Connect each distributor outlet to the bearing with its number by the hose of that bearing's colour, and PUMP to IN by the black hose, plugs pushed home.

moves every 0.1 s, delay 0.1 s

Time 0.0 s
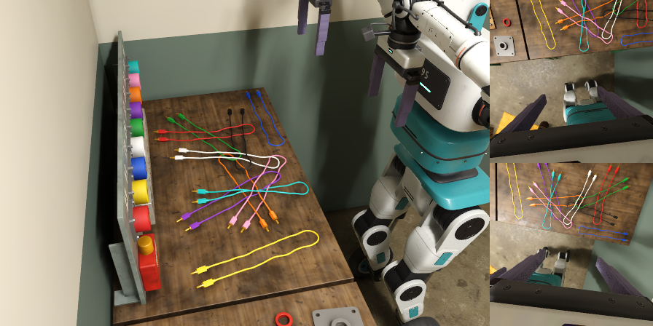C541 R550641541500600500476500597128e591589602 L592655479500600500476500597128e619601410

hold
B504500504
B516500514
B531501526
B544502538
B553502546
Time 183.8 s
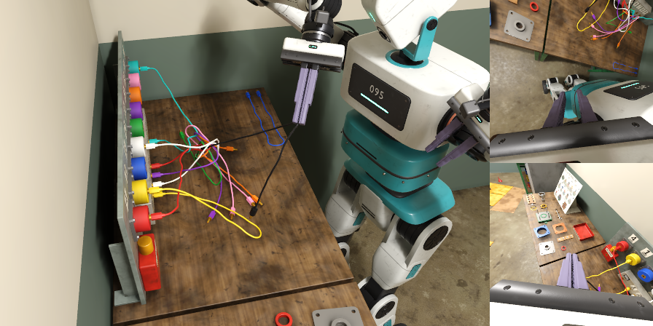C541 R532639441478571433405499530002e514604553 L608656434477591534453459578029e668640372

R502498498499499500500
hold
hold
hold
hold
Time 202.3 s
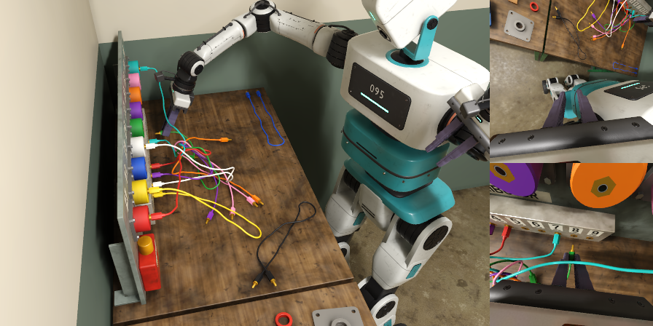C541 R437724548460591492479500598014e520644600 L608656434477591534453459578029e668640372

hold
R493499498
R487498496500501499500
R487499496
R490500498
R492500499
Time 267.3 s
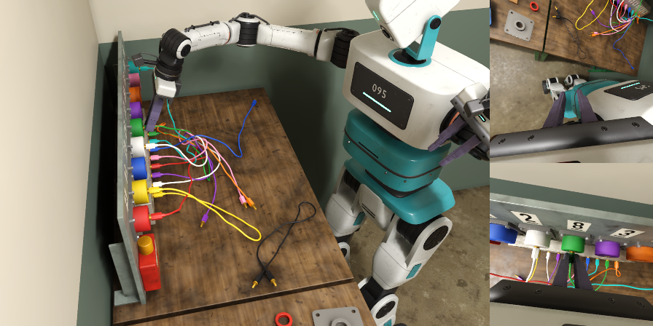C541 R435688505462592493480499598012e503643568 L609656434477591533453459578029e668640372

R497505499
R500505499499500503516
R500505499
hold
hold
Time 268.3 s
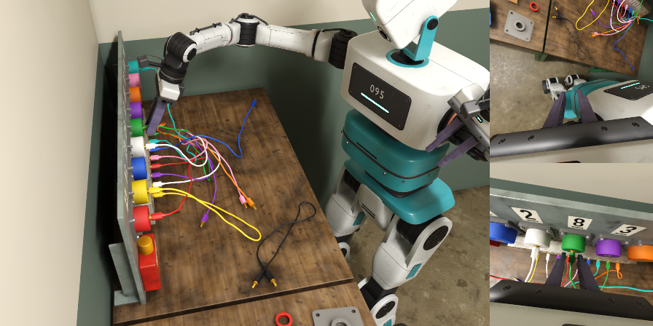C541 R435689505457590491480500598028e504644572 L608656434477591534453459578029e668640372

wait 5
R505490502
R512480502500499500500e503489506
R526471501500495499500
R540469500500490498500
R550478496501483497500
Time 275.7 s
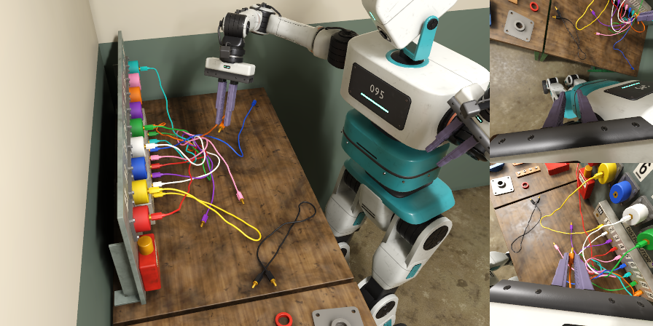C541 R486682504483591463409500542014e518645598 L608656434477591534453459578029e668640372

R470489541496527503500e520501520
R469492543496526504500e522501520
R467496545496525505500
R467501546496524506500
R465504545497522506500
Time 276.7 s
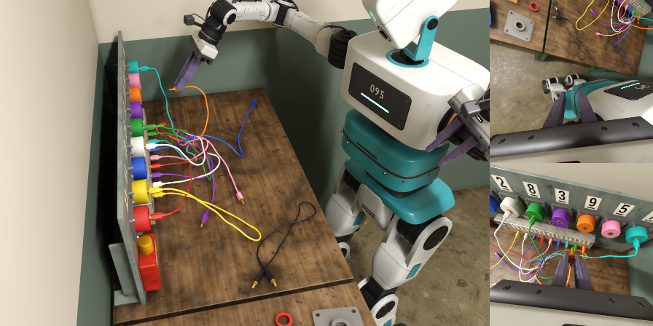C541 R450681549444581484473501596014e536647613 L608656434477591534453459578029e668640372

R470511500500503501500
R482506497
R492502498
hold
hold
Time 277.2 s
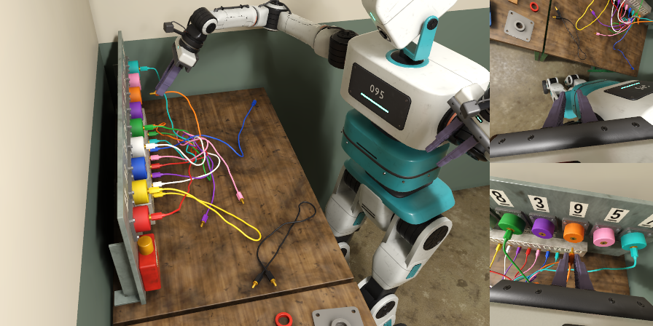C541 R436686551443581488480501598014e529648608 L608656434477591534453459578029e668640372

hold
hold
hold
R493501497
R486502495501500499500
R485502496
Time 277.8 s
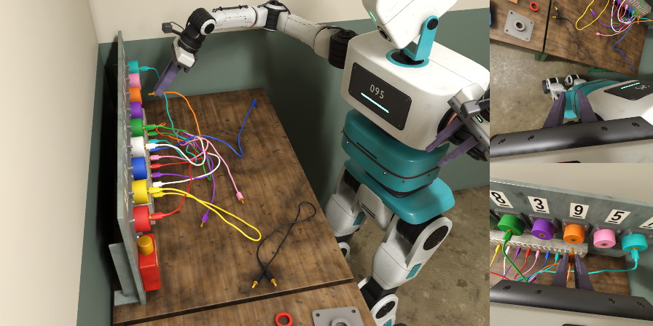C541 R433686549443581488479500598014e526648606 L608656434477591534453459578029e668640372

R489500497
R492499499
R493500499
R492500498
R492500498
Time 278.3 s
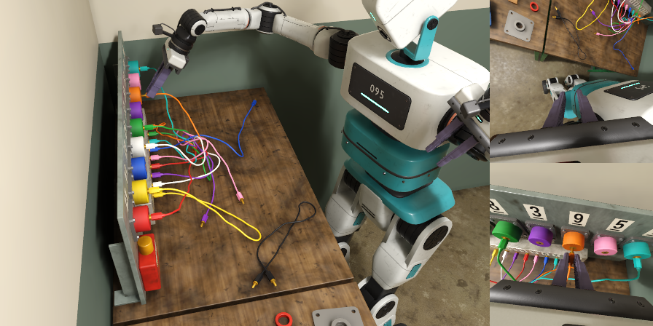C541 R429686549443582488480500598014e523648603 L608656434477591534453459578029e668640372

R493500498
hold
hold
hold
R491500497e497496496 Le500500500
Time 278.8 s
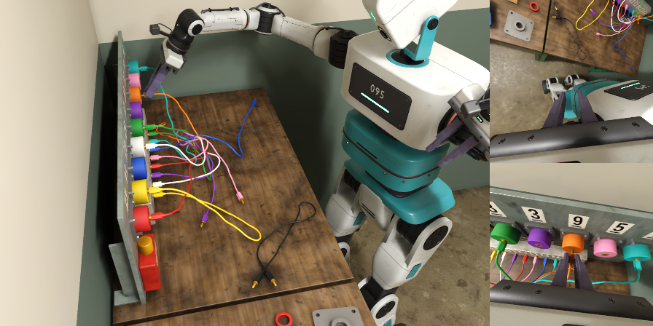C541 R427686548444582488480500598014e522648602 L608656434477591534453459578029e668640372

R485499496
R482499495
R479499495
R480499495
R479498495
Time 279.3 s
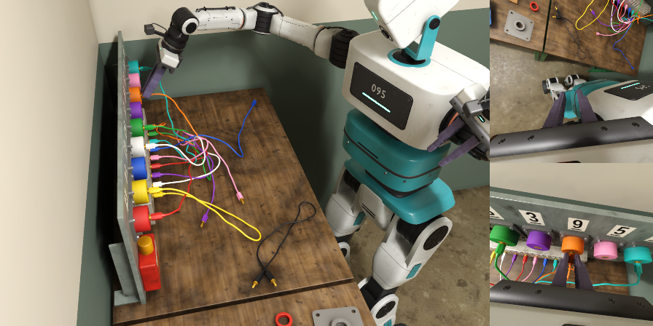C541 R426686548447584489480500598014e519647599 L609656434477591534453459578029e668640372

hold
hold
hold
R489499497
R496499498
R499499498
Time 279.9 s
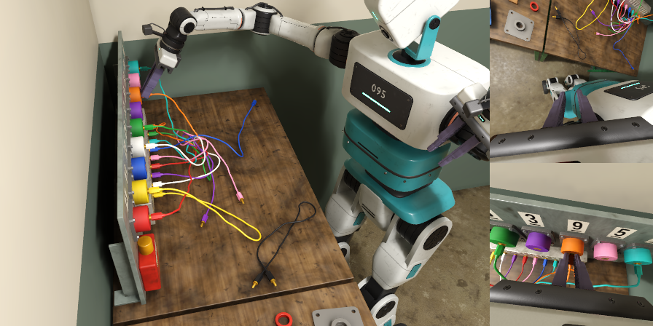C541 R425686548447584489480499598014e519647598 L609656434477591534453459578029e668640372

R501500499498500503514
R502500499
hold
hold
hold
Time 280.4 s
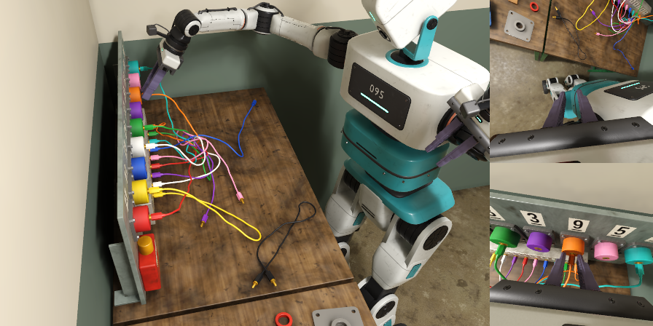C541 R425686548444582488480500598028e521647601 L608656434477591534453459578029e668640372

R500500501
hold
hold
hold
R504490500
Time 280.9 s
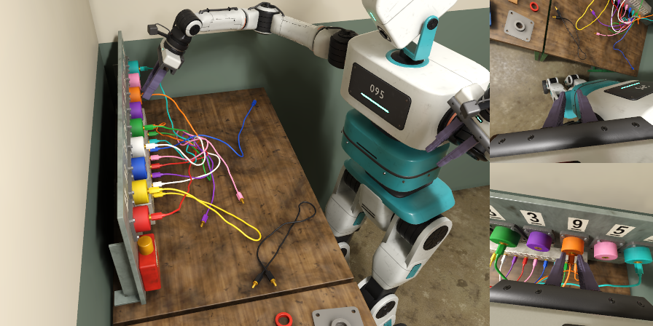C541 R425686548443581488480501598028e522647601 L608656434477591534453459578029e668640372

R511480501
R526470500501498498500
R540468497501496496500
R550477489502492493500
R556490480503488490500
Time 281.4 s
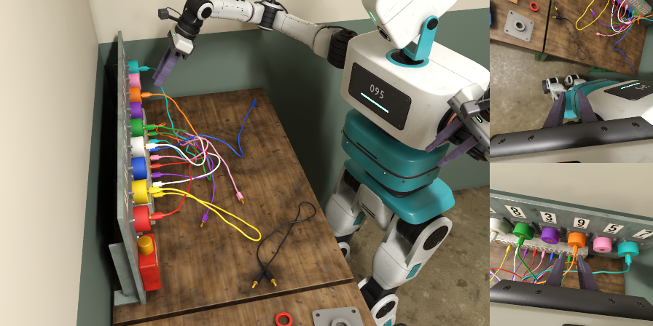C541 R439674547447583486476500597028e524646604 L608656434477591534453459578029e668640372

R555499469504483490500
R551504460503479493500
R546507454503476495500
R544509452503474495500e490495489
R541511450502473496500
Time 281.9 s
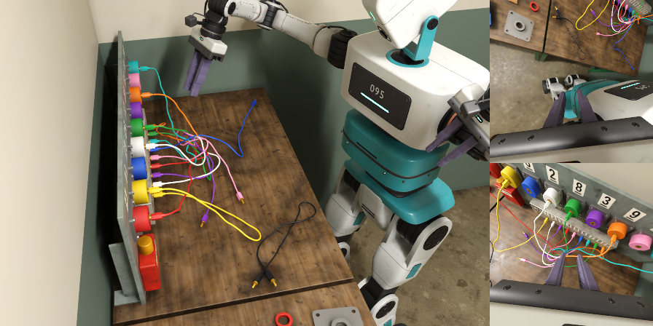C541 R466674528464590476443499582028e524645604 L608656434477591534453459578029e668640372

R538513451501472498500
R535518455501472498500
R532522459500472499500
R528527464499472499500
R525530468499473500500
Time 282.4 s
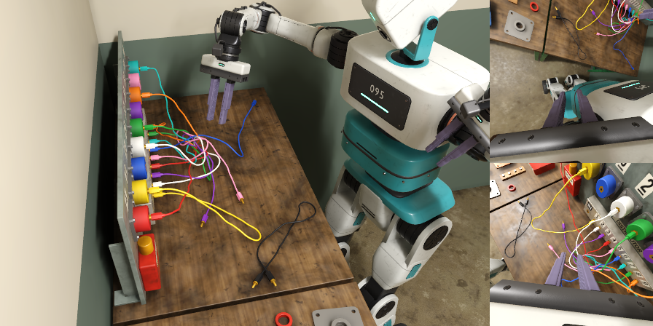C541 R486685501485592464407500538028e516646595 L608656434477591534453459578029e668640372

R522534472499473500500
R519537476498472500500
R517542479496473500500
R516546481494474500500e498515496
R513549484491476499500
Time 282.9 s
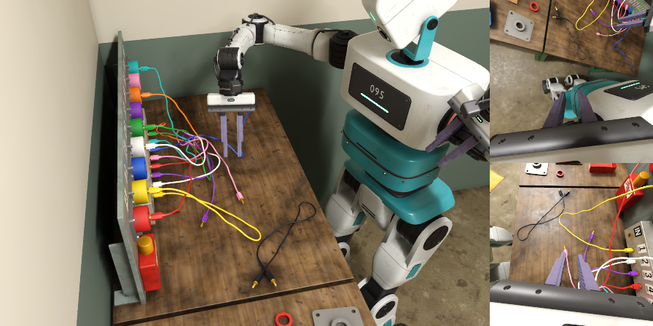C541 R496704489503590457400500493028e513652590 L608656434477591534453459578029e668640372

R511549486489479498500
R507540491490485498500
R503526496492492498500
R501512499495497499500
hold
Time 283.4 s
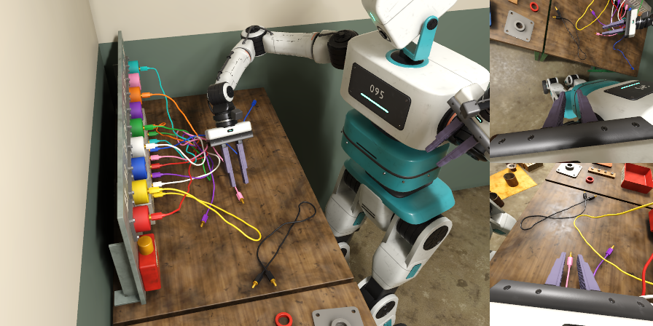C541 R500725484520582446406500465028e513661589 L608656434477591534453459578029e668640372

hold
hold
hold
R500506500
R500513499
R500521499
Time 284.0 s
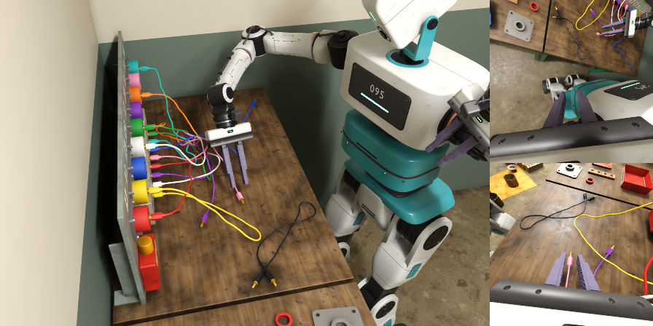C541 R500726484520582446406499465028e514662590 L608656434477591534453459578029e668640372

R500524500
R500519500
R500512500
R500505500
R500502500
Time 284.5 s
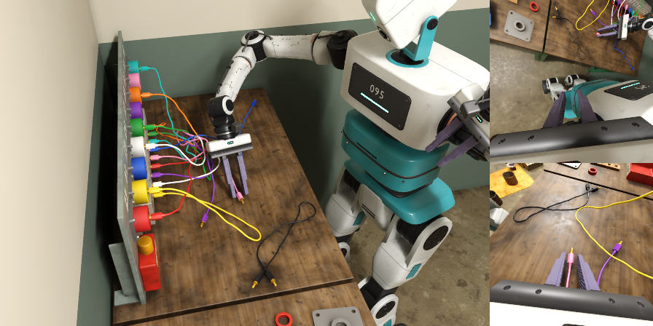C541 R500735484520582446406500465028e514666588 L608656434477591534453459578029e668640372

hold
R500500500500499500472
hold
R500500500500500500500
hold
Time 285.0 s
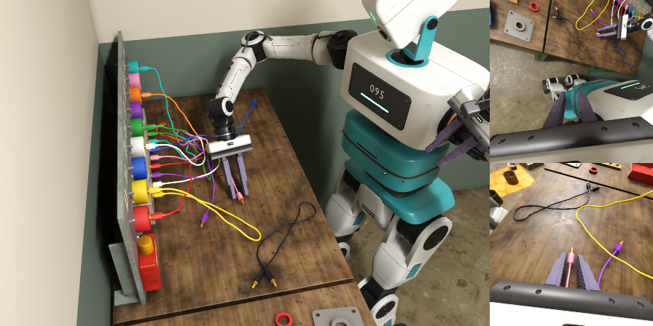C541 R500736484520582446407499464028e514666588 L608656434477591534453459578029e668640372

hold
hold
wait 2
R500490501501500500500
R500478501502501501500e498487502
R500462502504504501500
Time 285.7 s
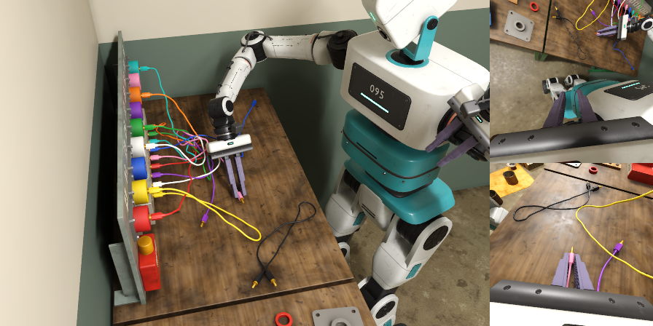C541 R500735484520582446407500464014e514665589 L608656434477591534453459578029e668640372

R500450505505507501500
R499445508506511501500
R498445510506515501500
R495448517506520501500
R491451524506523500500
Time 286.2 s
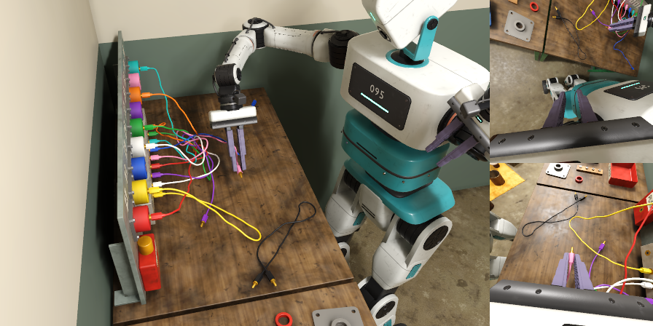C541 R499709487509587452402500481014e514655592 L608656434477591534453459578029e668640372

R486457530504526499500
R482463534503528499500
R479469538502529499500
R476473541501529499500
R475478545500528500500
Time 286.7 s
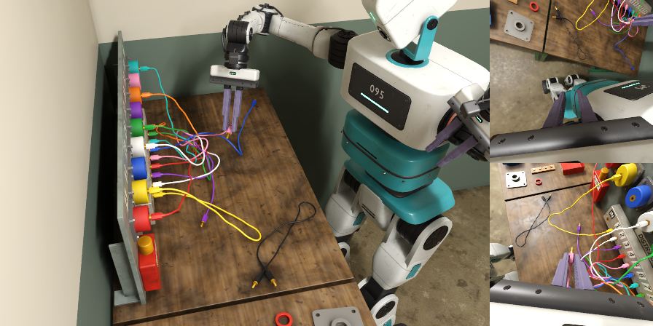C541 R492686504487590459405500530014e521647601 L608656434477591534453459578029e668640372

R473481548499528501500
R472486550497527503500
R471490551496525504500
R471493552496523505500
R471496552496521506500
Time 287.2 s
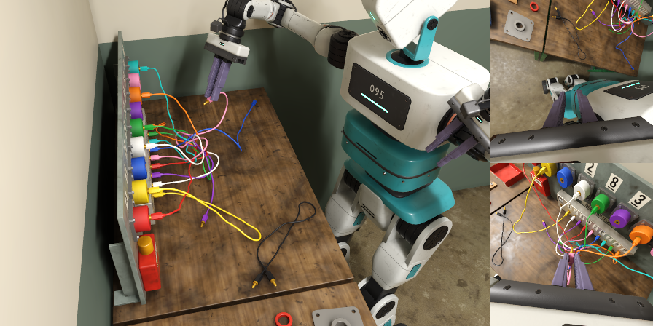C541 R477677530465588467431500573014e535646613 L608656434477591534453459578029e668640372

R470499551496520506500e529504516
R467501550496519506500e524504512
R464504548497518506500e516502508
R461507544499516506500e507501504
R457512536500513504500
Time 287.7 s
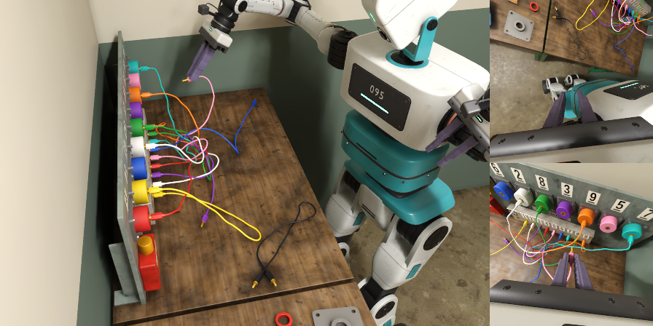C541 R460677558446581477463501593014e550647620 L608656434477591534453459578029e668640372

R454516529500510502500
R454518518500507501500
R457516510501504501500
R468512503501502501500
R480507498
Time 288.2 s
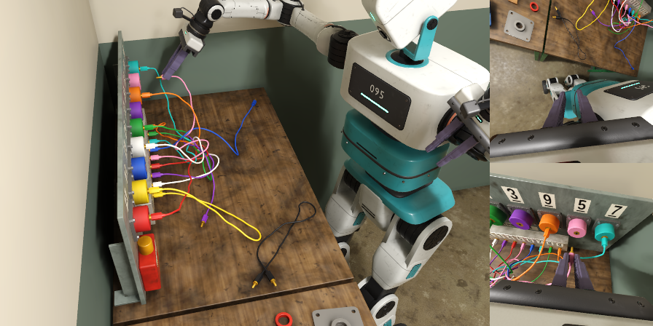C541 R436684572440579487479501598014e541647616 L608656434477591534453459578029e668640372

R491503497
hold
hold
hold
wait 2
R494501498500501498500
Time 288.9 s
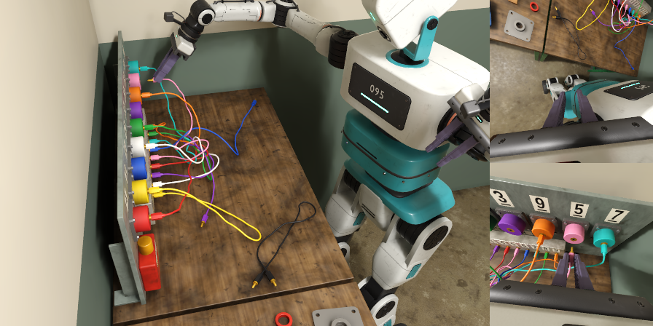C541 R431686572439578487479500598014e538647614 L608656434477591534453459578029e668640372

R487501497500502497500
R486501497
R490500498
R493499498
R493500498
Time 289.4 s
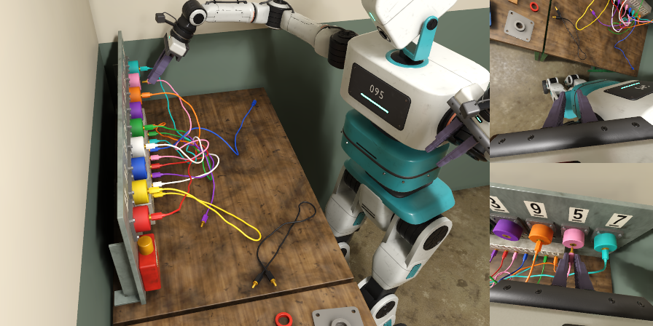C541 R426687570441580488481501598014e532648611 L608656434477591534453459578029e668640372

R491500498
R491500498
R493500498
hold
hold
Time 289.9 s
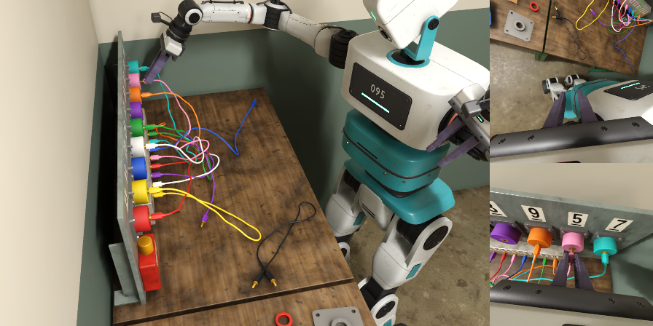C541 R424687570442581489481501598014e529648609 L608656434477591534453459578029e668640372

R489500497500500502500
R483500496
R481499495
R477499494
R476499494
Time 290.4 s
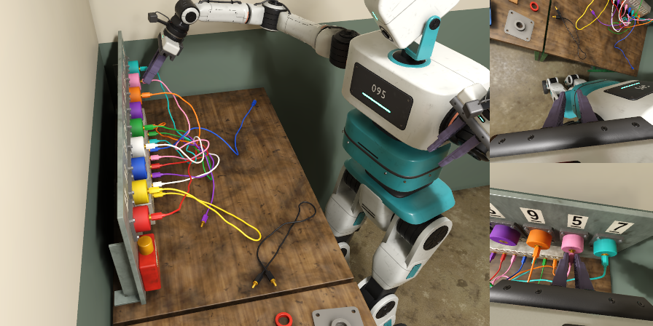C541 R422686570444582489481500598014e527648606 L609656434477591534453459578029e668640372

R478500495
hold
hold
hold
R488499497
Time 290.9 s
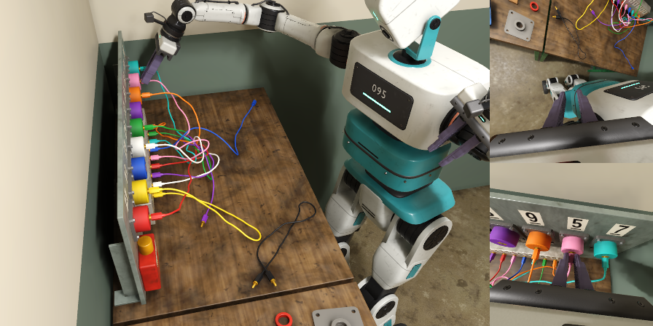C541 R421687570445583489481500598014e525648604 L609656434477591534453459578029e668640372

R495500498
R498500499
R501500499499500503514
R501500499
R501500499
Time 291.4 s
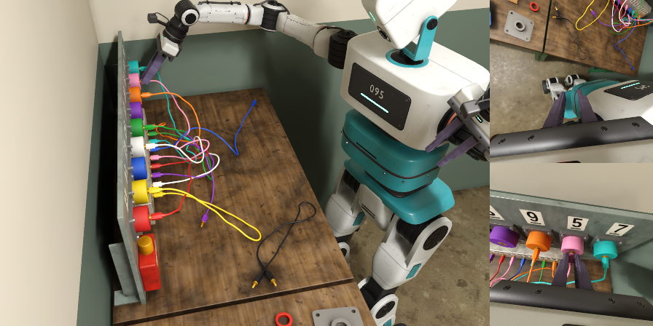C541 R421687570442581489481500598014e527648607 L608656434477591534453459578029e668640372

R501500500
hold
hold
hold
hold
R504490501
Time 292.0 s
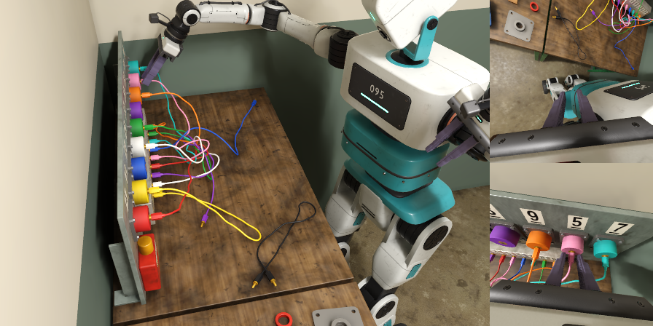C541 R422687570441580489481500598028e528648608 L608656434477591534453459578029e668640372

R511480501
R524471499500499499500
R537468496501497497500
R548473489501495494500
R553484480502492491500
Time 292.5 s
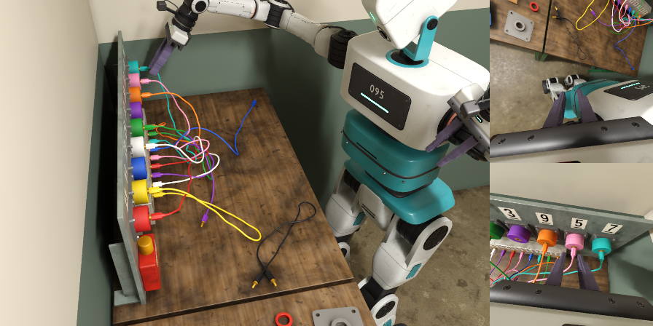C541 R431675569443581488479500598028e532647611 L608656434477591534453459578029e668640372

R552493469503489491500
R548499461502486492500
R544502455502483494500
R540504452502482495500
R537506449502481496500
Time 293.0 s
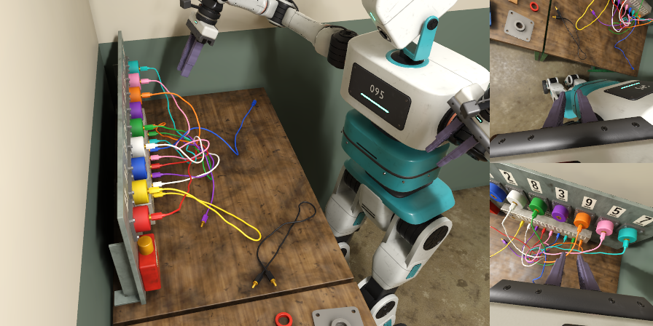C541 R458671552457588481459500591028e534646612 L608656434477591534453459578029e668640372

R535508447501480496500e485497488
R532510447501480497500e484495485
R529513447501481498500
R525518447501481499500
R521523447500481499500
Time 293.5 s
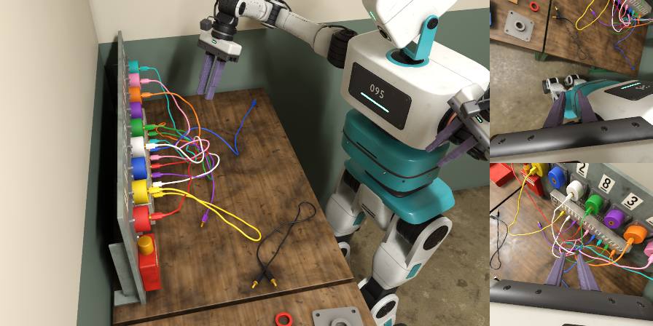C541 R476676524470591471430499571028e526645606 L608656434477591534453459578029e668640372

R515528449499483500500
R509533451498484501500e483505480
R503538455497485501500
R498541459496487501500
R495546463496489501500
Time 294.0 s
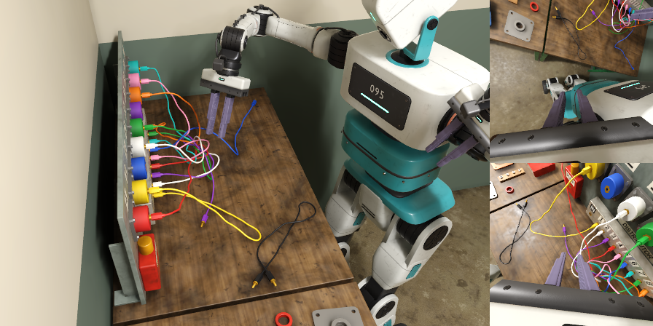C541 R482692497480590462411500545028e515647593 L608656434477591534453459578029e668640372

R494549467496490502500
R494550472496491502500
R494548477496493502500
R494538485497496501500
R496525492498498501500
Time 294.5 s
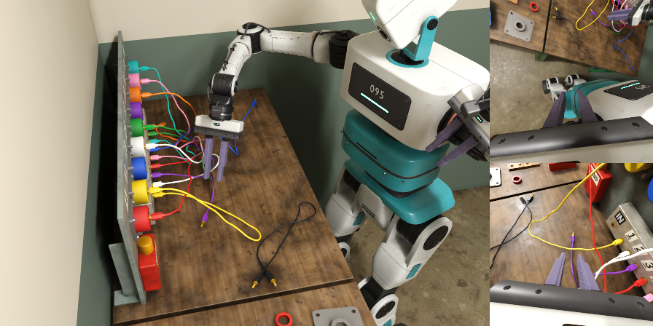C541 R480718479487587453404500528028e509658584 L608656434477591534453459578029e668640372

R497512497499499501500
hold
hold
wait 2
R499504501500499500500
R498509501500497500500e499499498
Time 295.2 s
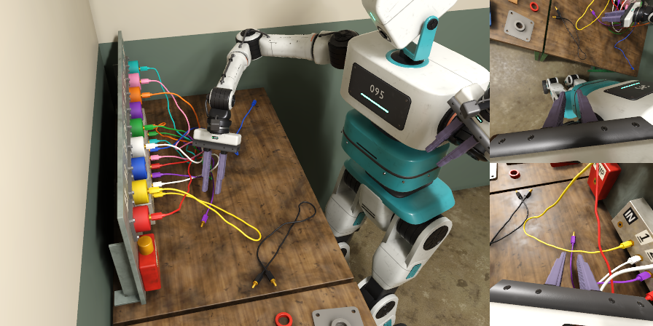C541 R479725477487586451403500525028e509661582 L608656434477591534453459578029e668640372

R498515501
R499518500500499500500
R500520497
R498515493
R497509488
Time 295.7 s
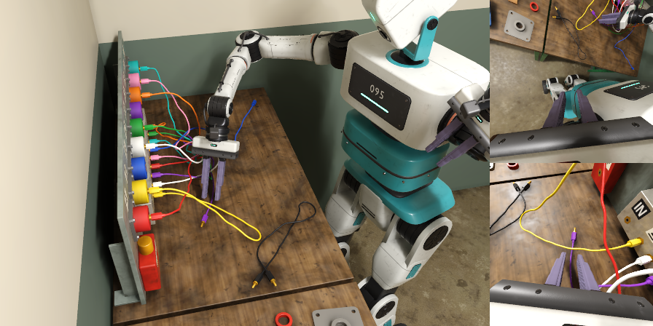C541 R478733477489586451403500523028e509663581 L608656434477591534453459578029e668640372

R495503482
R495501479
R495500479
R495501480
R495501481
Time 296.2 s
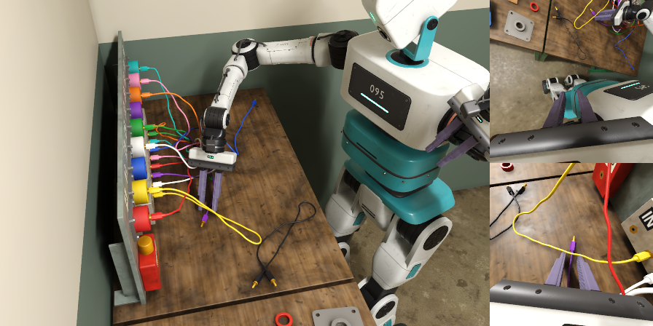C541 R476735468489586451403500523028e506665572 L608656434477591534453459578029e668640372

R497502486
R499501492
R499501497
hold
hold
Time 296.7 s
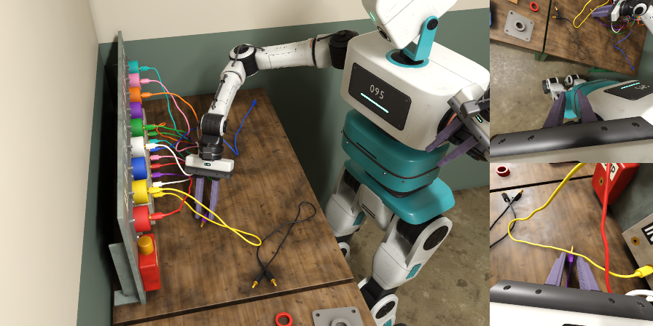C541 R474736462488586451403500523028e504666566 L608656434477591534453459578029e668640372

R501500500500500500472
hold
hold
hold
hold
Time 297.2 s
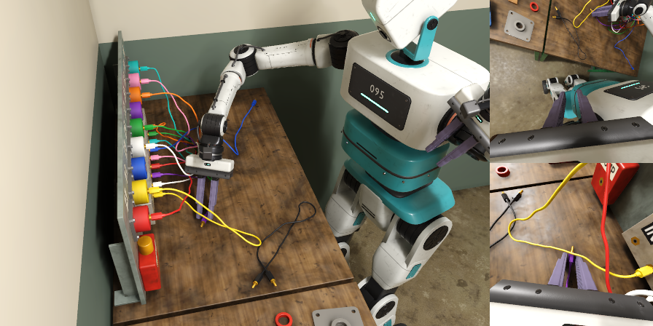C541 R474736462488586451403500523015e504666566 L608656434477591534453459578029e668640372

hold
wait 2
R503500509
R506498521
R510495537500501500500
R514491547501502500500
